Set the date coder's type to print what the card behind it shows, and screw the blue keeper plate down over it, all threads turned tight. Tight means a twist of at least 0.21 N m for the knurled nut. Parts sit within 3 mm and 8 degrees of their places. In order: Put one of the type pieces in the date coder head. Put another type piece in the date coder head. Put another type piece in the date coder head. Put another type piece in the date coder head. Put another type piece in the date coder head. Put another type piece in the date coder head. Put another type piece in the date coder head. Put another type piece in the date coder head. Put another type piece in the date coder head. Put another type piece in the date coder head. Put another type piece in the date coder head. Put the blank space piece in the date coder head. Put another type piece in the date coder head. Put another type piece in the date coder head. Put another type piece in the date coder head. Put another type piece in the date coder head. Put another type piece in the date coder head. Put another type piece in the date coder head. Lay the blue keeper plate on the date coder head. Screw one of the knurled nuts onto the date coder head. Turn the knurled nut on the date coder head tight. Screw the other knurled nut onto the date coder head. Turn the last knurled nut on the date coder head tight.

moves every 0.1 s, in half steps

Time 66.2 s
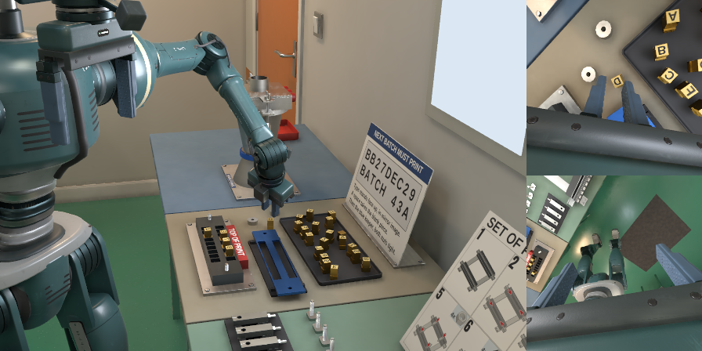C522 R449558431500600500454500411110e381515404 L504672613500589546575531441023e465574629

L500504504456568528500
L500506504457568522500
L501508502462564515500
L501508502466560508500
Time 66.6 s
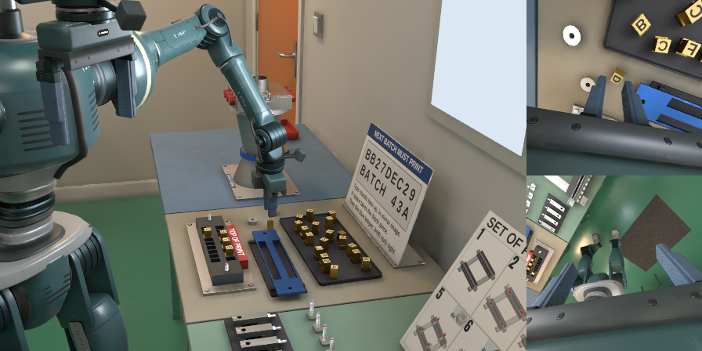C522 R449558431500600500454500411110e381515403 L504673614500599517531516406023e466558628

L502508503471550505500
L501508502479534500500
L500506500488520500500
L500502500496510500500
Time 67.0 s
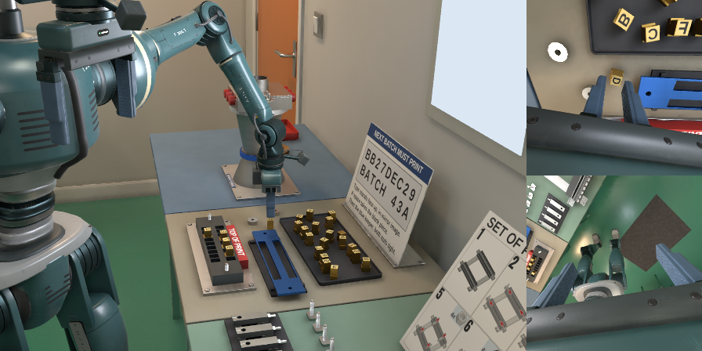C522 R449558431500600500454500411110e381515404 L504675615501600501503501400023e465556628

hold
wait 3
L499500498
L497500499
hold
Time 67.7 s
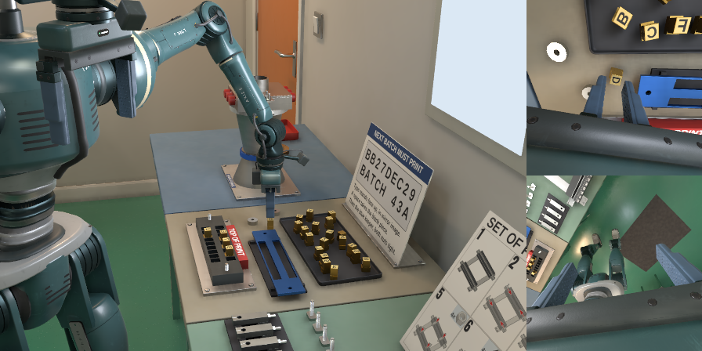C522 R449558431500600500454500411110e381515404 L504675615501600500502500400023e465556628

hold
L500502500
L501508497
L502516496
L502528499
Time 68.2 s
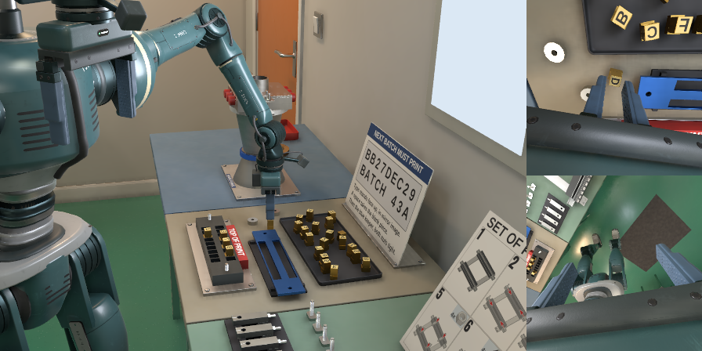C522 R449558431500600500454500411110e381515404 L504676615501600500502500400023e465558628

L500536500
L500526500
L502512499
L502504499500500500500
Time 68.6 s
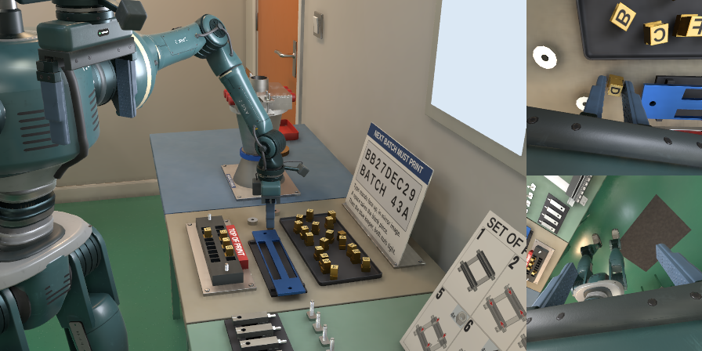C522 R449558431500600500454500411110e381515404 L504682615501600500502500400023e465564629

L500502500500500500477
hold
hold
hold
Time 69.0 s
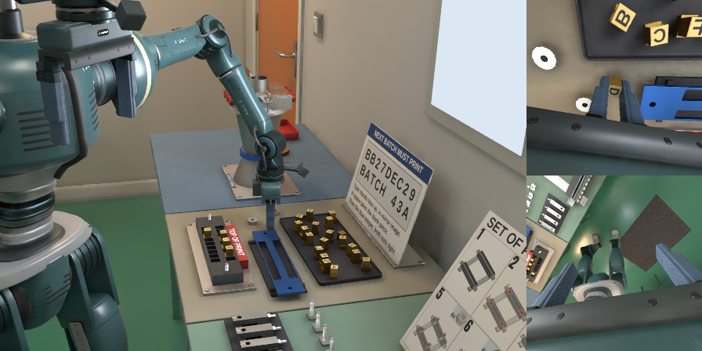C522 R449558431500600500454500411110e381515404 L504682615501600500502500400015e465564629

L500498500
L500484500
L500466500
L500442500
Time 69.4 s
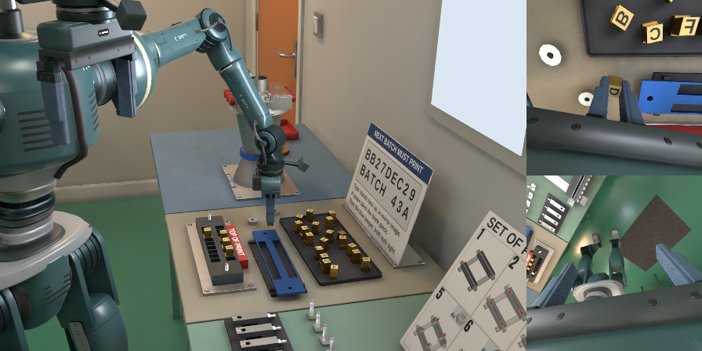C522 R449558431500600500454500411110e381515404 L504677615501600500502500400015e465560629

L498430497
L491444489498510501500
L481466479499526503500
L466484457500550500500
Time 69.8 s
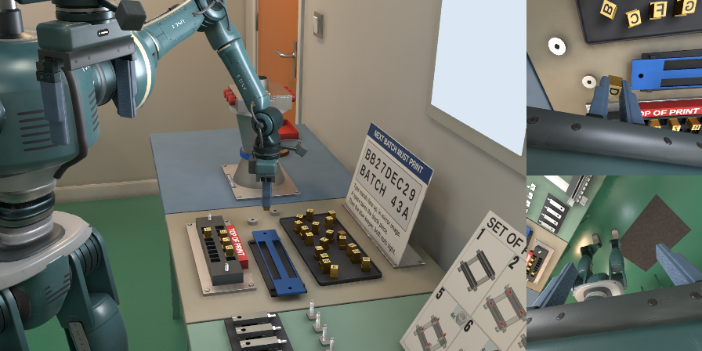C522 R449558431500600500454500411110e381515404 L501666611500600500487500401015e465548626

L450498439500574500500
L438502421501592502500
L430500411501602502500
L429500414500600500500
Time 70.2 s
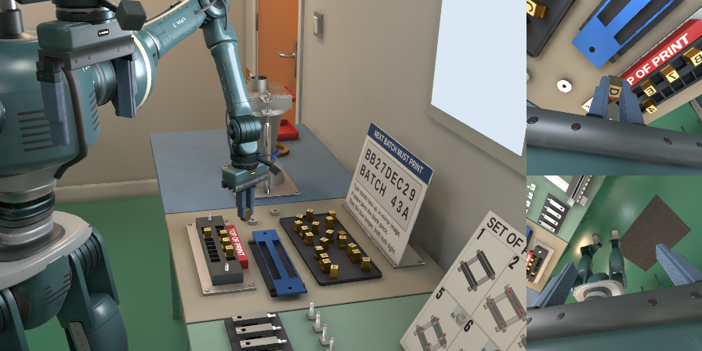C522 R449558431500600500454500411110e381515404 L487666593500600501425501434015e466546625

L436502422498592501500
L453506439498570501500
L468510461500548500500
L483520480500524500500
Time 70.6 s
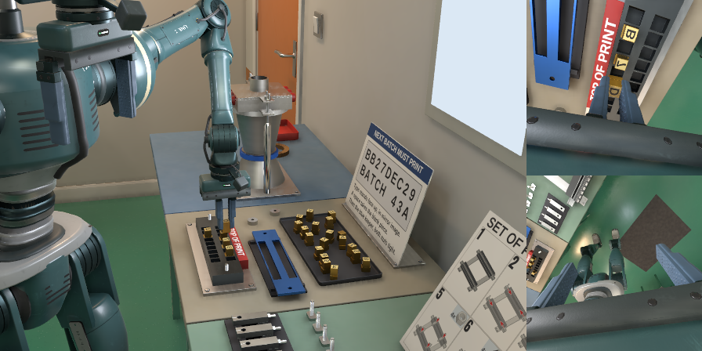C522 R449558431500600500454500411110e381515404 L477668581500600500403500476015e467552626

L493526492500508500500
L500524500
L501516502
L500508500
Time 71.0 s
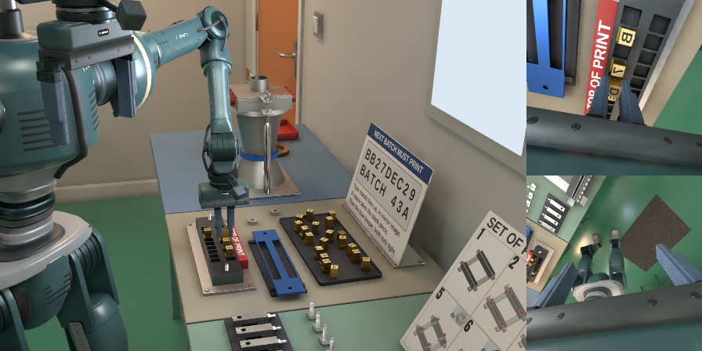C522 R449558431500600500454500411110e381515404 L477672581500600500403500477015e467559628

hold
L500500500
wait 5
L503498501
hold
L500500500
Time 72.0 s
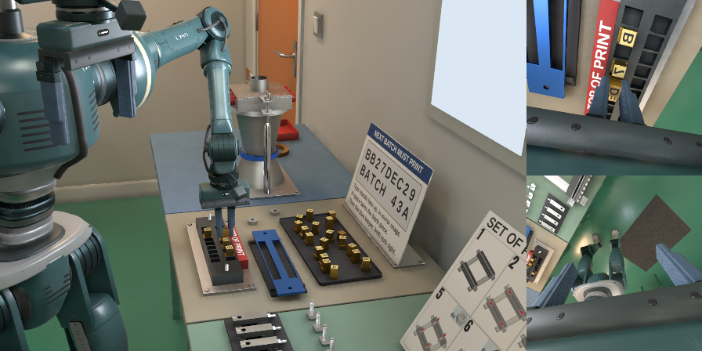C522 R449558431500600500454500411110e381515404 L478672581500600500403500477015e467559628

hold
hold
L497502499
L497504499
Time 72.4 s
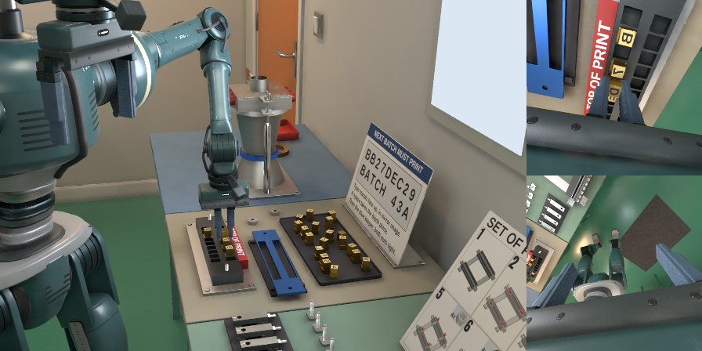C522 R449558431500600500454500411110e381515404 L477673581500600500403500477015e467560628

L499508498
L500510500
L500510500
L500510500
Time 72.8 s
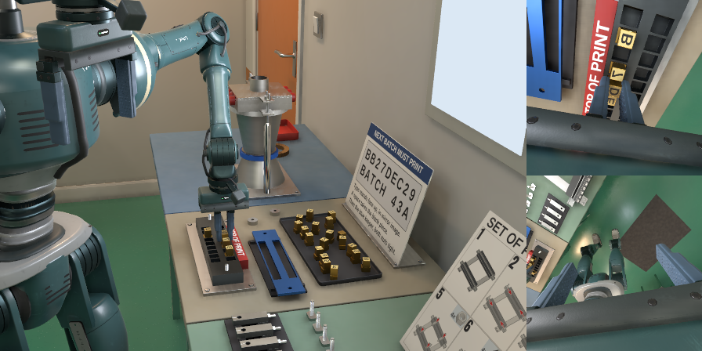C522 R449558431500600500454500411110e381515404 L477675581500600500403500477015e466562628

L503510501
L503508501500500500510
L500504500500500500508
hold
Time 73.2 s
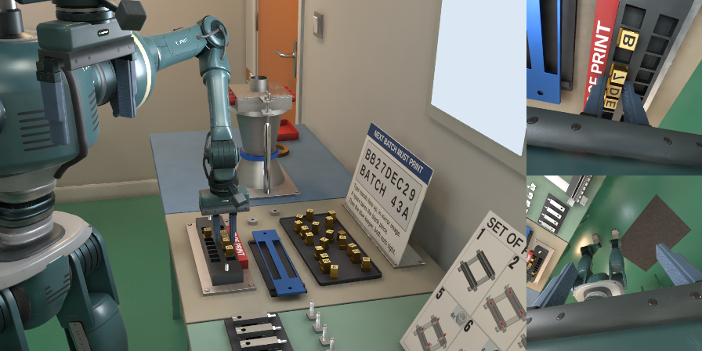C522 R449558431500600500454500411110e381515404 L477677581500600500403500477023e466565629

hold
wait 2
L500492500
L500484500
L500476500
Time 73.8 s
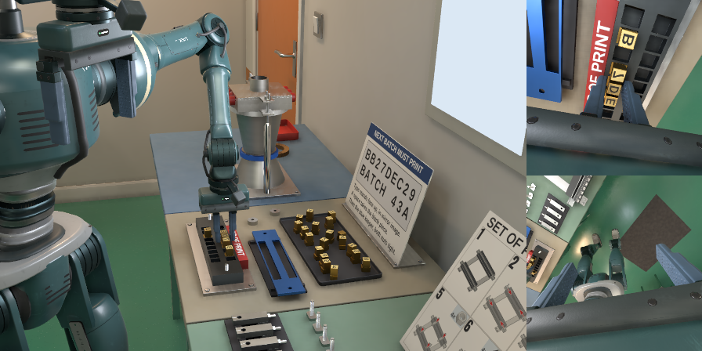C522 R449558431500600500454500411110e381515404 L477675581500600500403500477023e466562628

L503472501
L513480506
L528490516498496501500
L552498534498492501500
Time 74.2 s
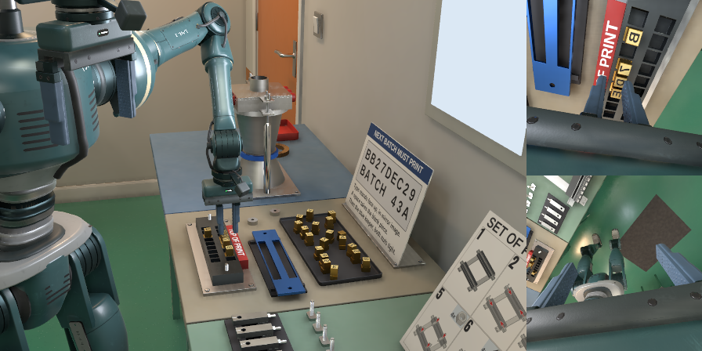C522 R449558431500600500454500411110e381515404 L480670583500600500403500476023e467556627

L576504548500490500500
L597510559500488500500
L610512566500486500500
L614514568500484500500
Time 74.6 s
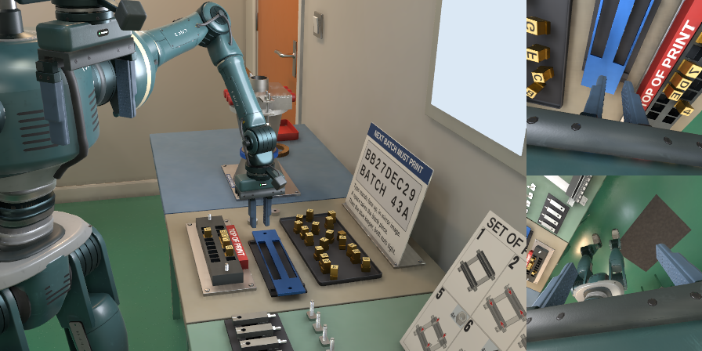C522 R449558431500600500454500411110e381515403 L501672596500600500406500467023e467558627

L604514564500486500500
L584512553500488500500
L562512538502492499500
L536508523502496499500
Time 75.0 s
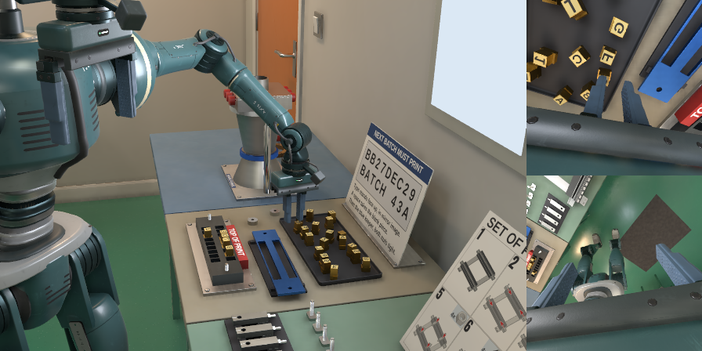C522 R449558431500600500454500411110e381515403 L520675607499600500409499458023e465575629

L515506510
hold
hold
hold
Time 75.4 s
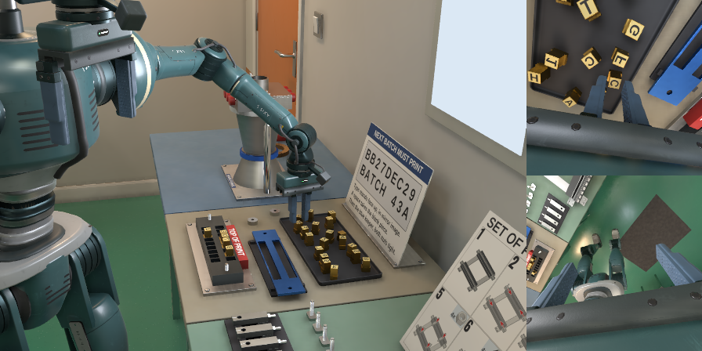C522 R449558431500600500454500411110e381515403 L522676609500600500410500457023e464578629

L500516500
L500530500
L499526498
L500514500
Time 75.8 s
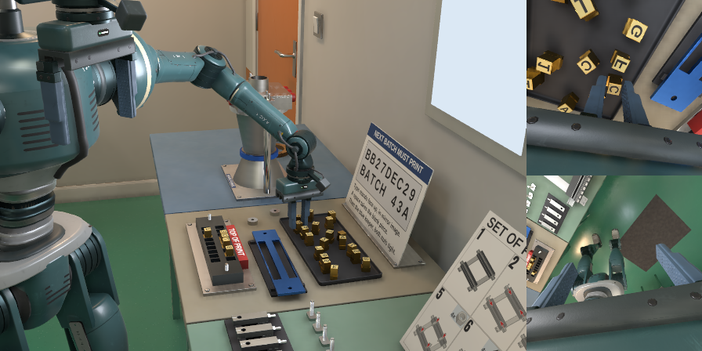C522 R449558431500600500454500411110e381515404 L522680609499600500409500458023e464583629

L500506500
L500502500499500498477
hold
hold
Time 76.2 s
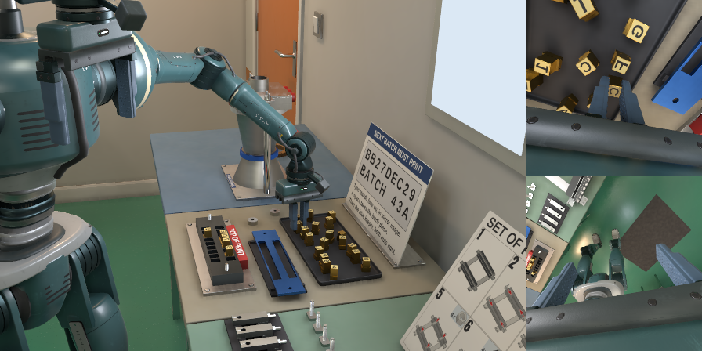C522 R449558431500600500454500411110e381515404 L522681609500600500409500458016e464583629

L500500500
L500498500
L500484500
L500466500
L499444498
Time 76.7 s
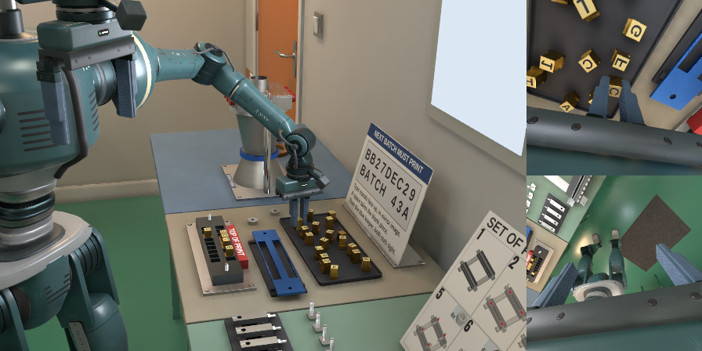C522 R449558431500600500454500411110e381515404 L522678609500600500409500457015e464579629

L494432497
L477446492501502502500
L458472483501506502500
L427488473500510500500
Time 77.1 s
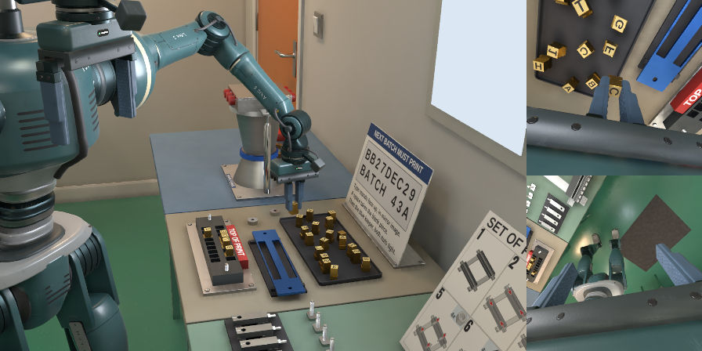C522 R449558431500600500454500411110e381515404 L517667607500600500409500459015e467560628

L400496463500512500500
L385500458500514500500
L379502455498516501500
L384500456499514503500
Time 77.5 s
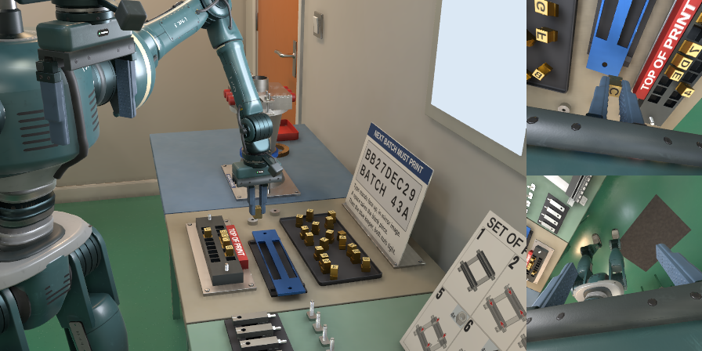C522 R449558431500600500454500411110e381515404 L493666598501600500405501470015e468544623

L399502462501512502500
L427506470500510500500
L454510480
L477520492500502500500
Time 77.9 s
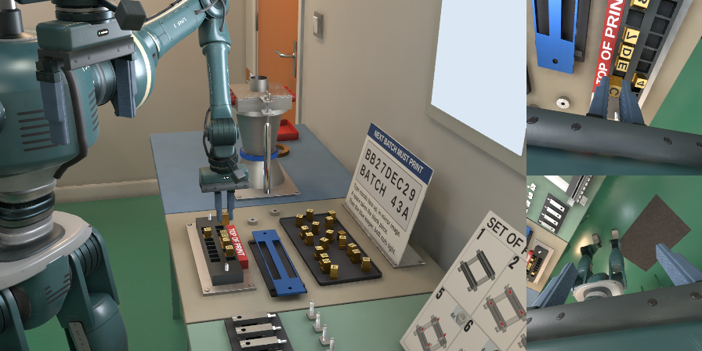C522 R449558431500600500454500411110e381515404 L476667591500600500403500476015e466545625

L493528500
L501524502
L503516501
hold
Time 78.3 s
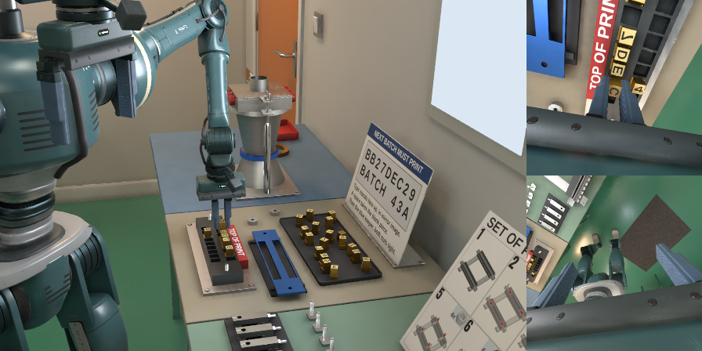C522 R449558431500600500454500411110e381515404 L475672591500600500403500477015e466551627

L500502500
hold
hold
hold
L499504498
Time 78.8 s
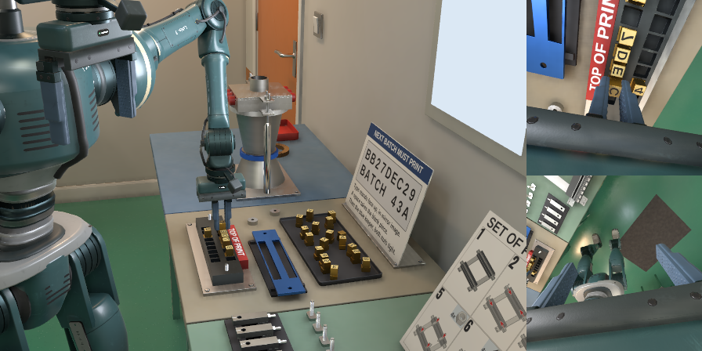C522 R449558431500600500454500411110e381515403 L475673591500600500403500477015e466552627

L499508498
L500510500
L500510500
L500512500
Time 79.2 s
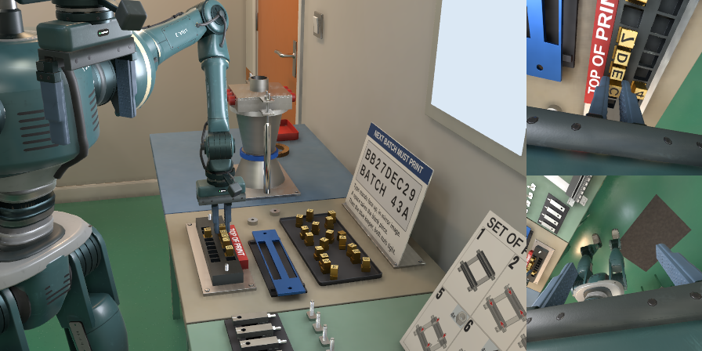C522 R449558431500600500454500411110e381515404 L475675591500600500403500477015e466554628

L500512500500500500510
L500508500500500500508
hold
hold
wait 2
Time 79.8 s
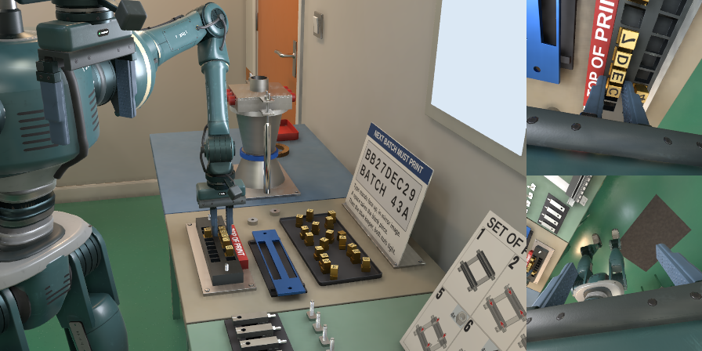C522 R449558431500600500454500411110e381515404 L475676591500600500403500477023e466557628

L500492500
L500484500
L502476499
L503472501
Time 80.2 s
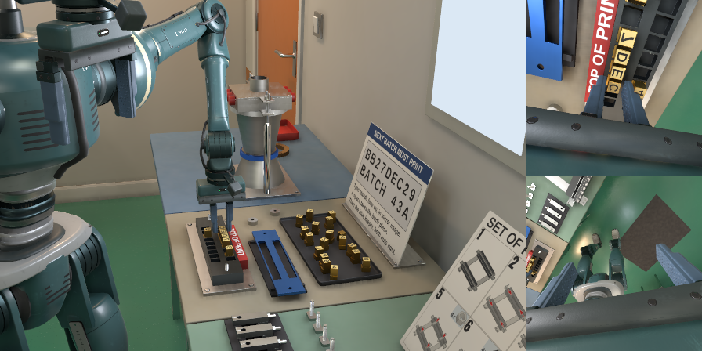C522 R449558431500600500454500411110e381515404 L475673591500600500403500477023e466553627

L506480503500502500500
L518492511500506500500
L541500523500512500500
L565504536500520500500
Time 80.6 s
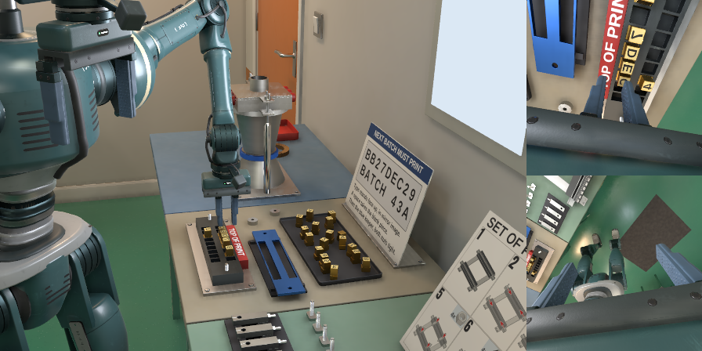C522 R449558431500600500454500411110e381515404 L480671593500600500402500482023e467549625

L586508549499526503500
L599512556499530503500e520512491
L610514559500534500500e506536506
L614514561499536498500
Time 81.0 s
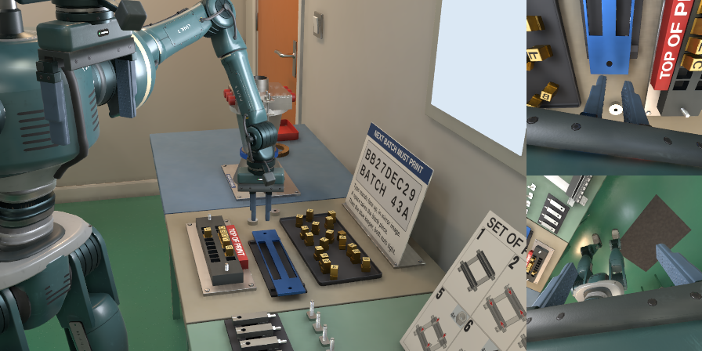C522 R449558431500600500454500411110e381516403 L501673605500600500400500504023e470552624

L605512557499532498500
L592510551500528500500
L563508537500520500500
L535506524502512499500
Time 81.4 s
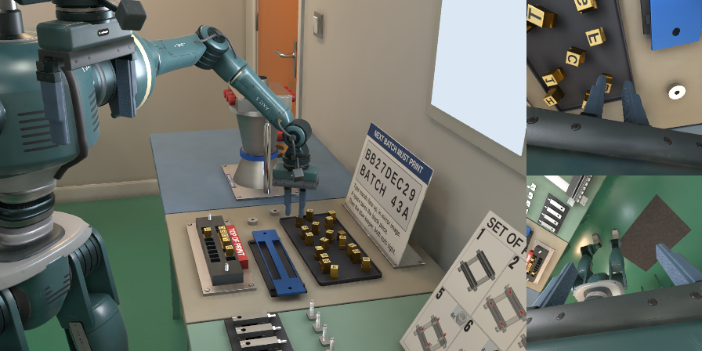C522 R449558431500600500454500411110e381516404 L520675616500600499402500522023e465572629

L518502511502506499500
hold
hold
L500502500
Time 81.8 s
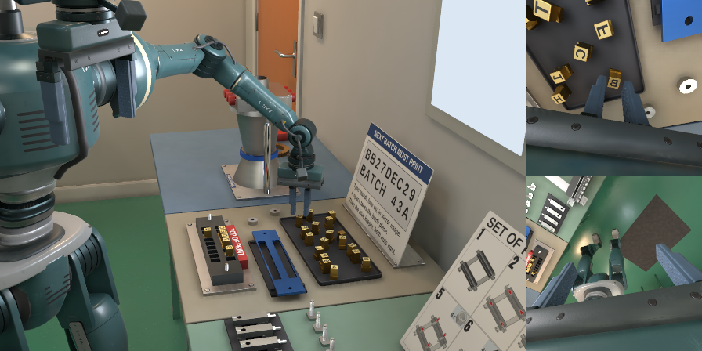C522 R449558431500600500454500411110e381516404 L523676618500600500403500526023e464576630

hold
hold
L502512499
L502528499
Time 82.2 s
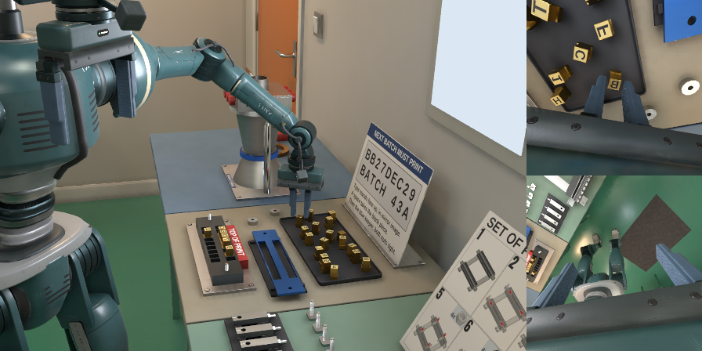C522 R449558431500600500454500411110e381516404 L523678617500600500403500526023e464578630

L500528500
L501518502
hold
L500502500500500500477
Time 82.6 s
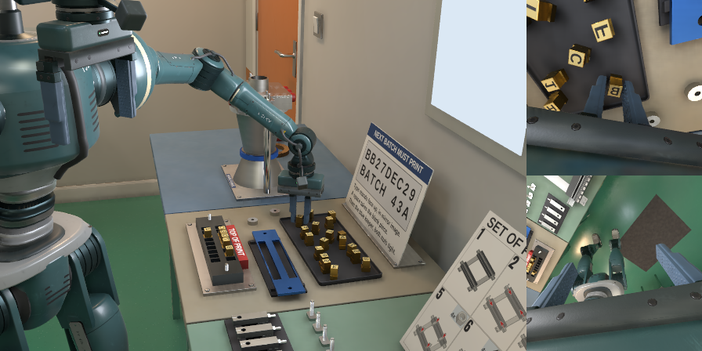C522 R449558431500600500454500411110e381516404 L523681618500600500403500526023e463584629

L500500500
hold
hold
hold
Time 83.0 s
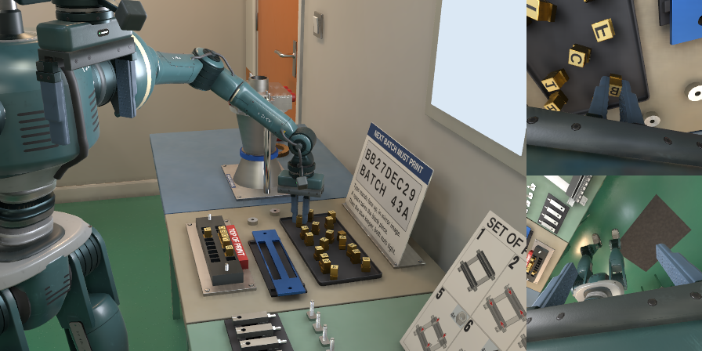C522 R449558431500600500454500411110e381516404 L523681618500600500403500526015e463584629

L500488500
L500470500
L500448500
L499432498
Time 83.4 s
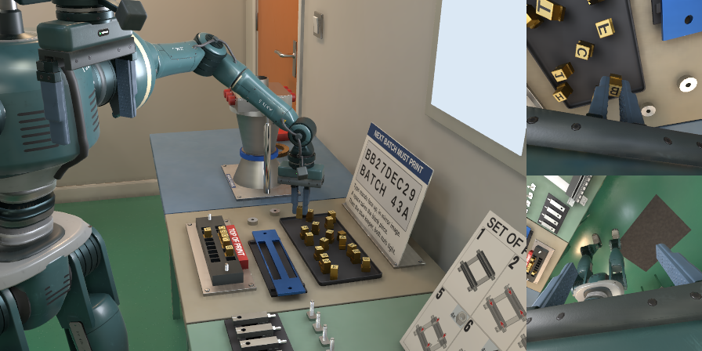C522 R449558431500600500454500411110e381516404 L523675618500600500403500526015e464575630

L491442489500492500500
L482464478500478500500
L463484457500456500500
L445494437500434500500
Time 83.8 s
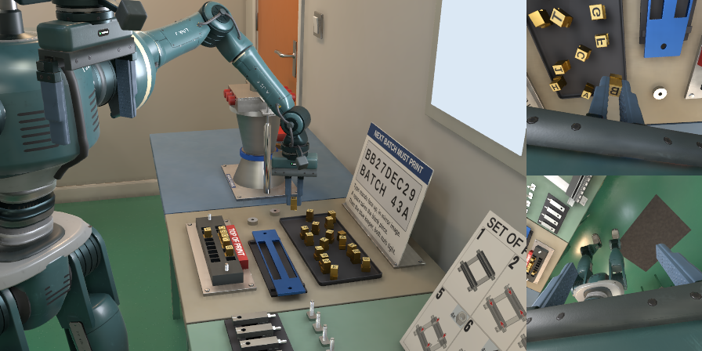C522 R449558431500600500454500411110e381516404 L519666612500600500400500508015e469556626

L438500429500428500500e524446470
L441500430498430501500e530452464
L442500432498430501500
L447500436500432500500
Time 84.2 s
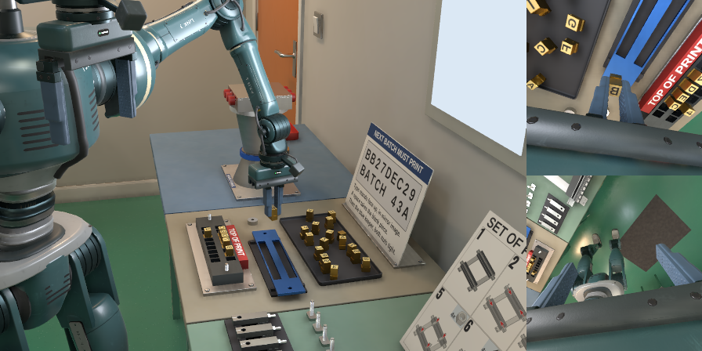C522 R449558431500600500454500411110e381515404 L504666595500600500413500450015e475545618

L447500436500434500500e513492486
L446500439500436500500e484524523
L444500435500430500500e459558554
L436500426500420500500e448590565
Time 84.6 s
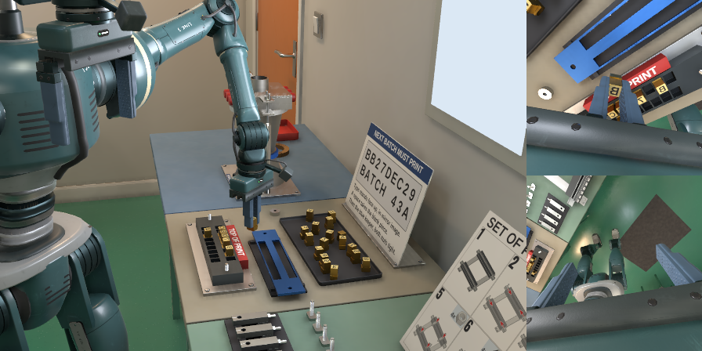C522 R449558431500600500454500411110e381516404 L493666583500600500443500418015e473550622

L431500417499414498500e456606551
L431500417499414498500
L433502421500418500500
L449506440500436500500
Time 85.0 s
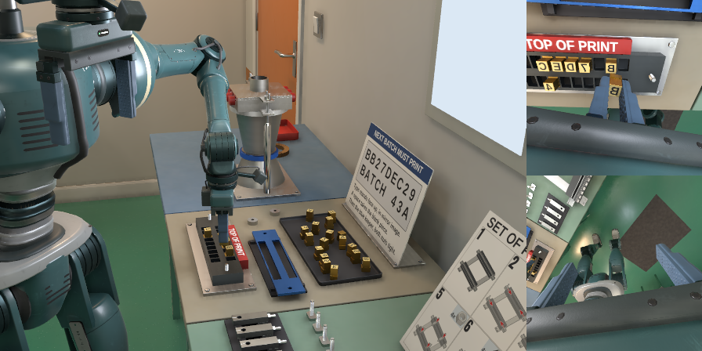C522 R449558431500600500454500411110e381515404 L477666563500600500509500400015e464576630

L470510464500458500500
L483520482501478502500
L494526494
L500524500
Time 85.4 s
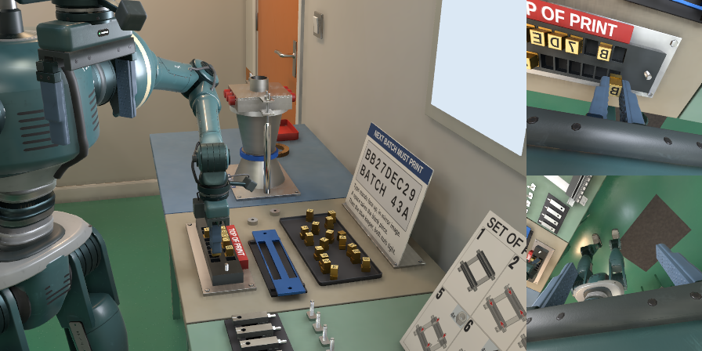C522 R449558431500600500454500411110e381515404 L474670559500600500523500403015e459591629

L500516500
L498508501
hold
hold
hold
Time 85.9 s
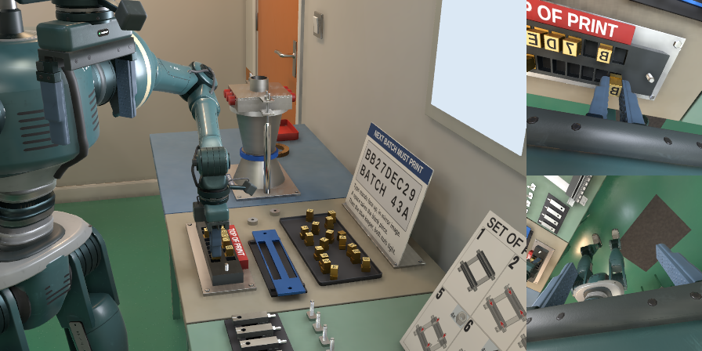C522 R449558431500600500454500411110e381515403 L473672559500600500523500403015e458592629

L500502500
L497504499
L497506499
L500508500
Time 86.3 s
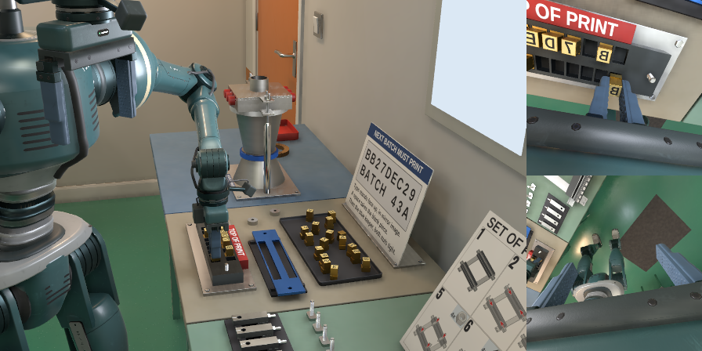C522 R449558431500600500454500411110e381515404 L473673559500600500523500403015e458593628

L500510500
L500510500
L500510500
L501510502
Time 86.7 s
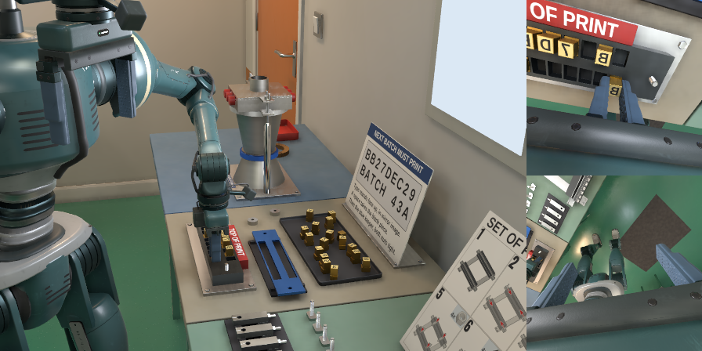C522 R449558431500600500454500411110e381515404 L473676559500600500523500403015e457595628

L501508502500500500510
L501504502499500498508
hold
hold
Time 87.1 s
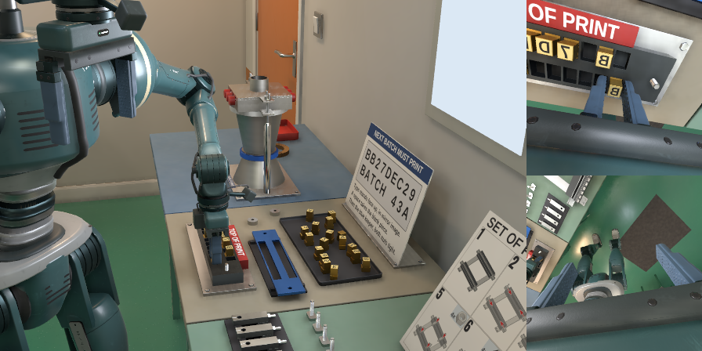C522 R449558431500600500454500411110e381515404 L473677560501600500523500403023e457595628

hold
hold
L500492500
L500484500
L500478500
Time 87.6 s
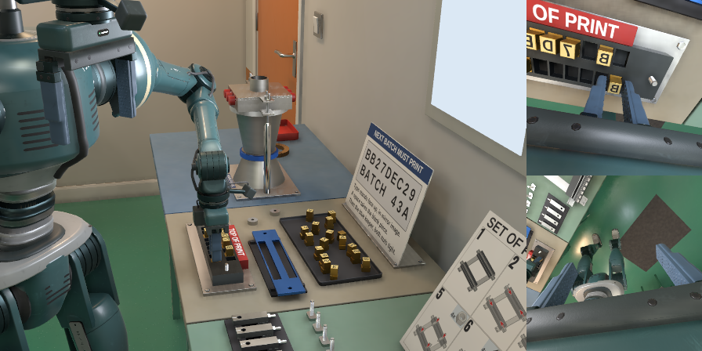C522 R449558431500600500454500411110e381515404 L473674560501600500523500403023e458593629

L500474500
L507478500501496502500
L521488500500492500500
L547496501500480500500
